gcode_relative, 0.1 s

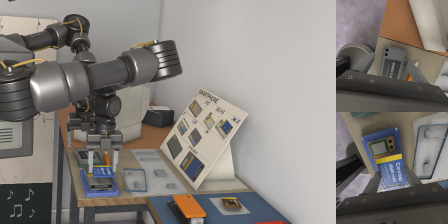R 385 -44 854, 1 0 -100, 97 -25 1, 64. L 422 232 845, 8 23 -97, 98 -19 3, 89. Camera -146 -1227 1366, 52 82 -23, 85 -52 9

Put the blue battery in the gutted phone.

T1 G91 G1 X-1.3 Y-0.2 Z-3.5 A0.0 B0.1 C0.3 S61.0
